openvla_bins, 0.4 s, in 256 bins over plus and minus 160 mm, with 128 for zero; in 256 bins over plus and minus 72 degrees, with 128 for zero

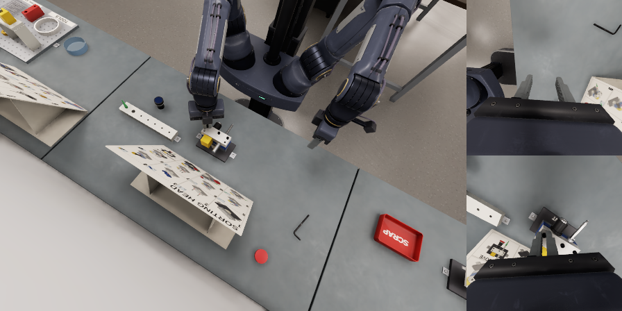R -95 -113 779, -8 38 92, 99 -10 13, 8. L 266 -55 692, -9 39 92, -50 78 -38, 48. Base. Camera 1648, 9 -39 -92

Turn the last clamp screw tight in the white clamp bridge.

128 128 128 120 162 212 0 128 128 128 128 128 128 110 128 128 128
